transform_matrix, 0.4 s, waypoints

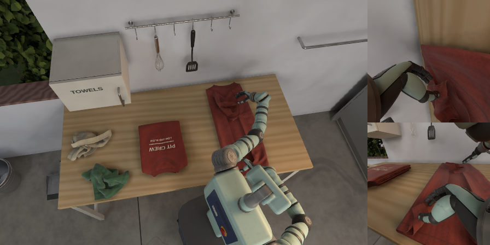R 212 242 843, -72 17 -67, 23 97 0, 29, tips 12 19 105, 18 60 105, 3 60 105. L 440 659 856, -72 17 -67, -34 -93 12, 31, tips 13 -17 104, 18 -61 105, 4 -61 105. Base. Camera -269 -76 2335, 18 43 -89, 92 -38 0
right matrix: -0.651 0.234 -0.722 0.212 0.156 0.972 0.175 0.242 0.742 0.001 -0.670 0.843; gripper: 0.029; thumb: 0.012 0.019 0.105; index: 0.018 0.060 0.105; middle: 0.003 0.060 0.105
left matrix: 0.603 -0.338 -0.723 0.440 -0.316 -0.933 0.173 0.659 -0.733 0.124 -0.669 0.856; gripper: 0.031; thumb: 0.013 -0.017 0.104; index: 0.018 -0.061 0.105; middle: 0.004 -0.061 0.105
base: 0.000 0.000 0.000

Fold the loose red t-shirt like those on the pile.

right matrix: -0.772 0.235 -0.591 0.221 0.183 0.972 0.147 0.239 0.609 0.005 -0.793 0.868; gripper: 0.035; thumb: 0.012 0.015 0.105; index: 0.018 0.063 0.106; middle: 0.003 0.062 0.105
left matrix: 0.744 -0.308 -0.592 0.450 -0.281 -0.949 0.141 0.655 -0.605 0.062 -0.793 0.886; gripper: 0.045; thumb: 0.013 -0.008 0.104; index: 0.018 -0.071 0.105; middle: 0.004 -0.071 0.105
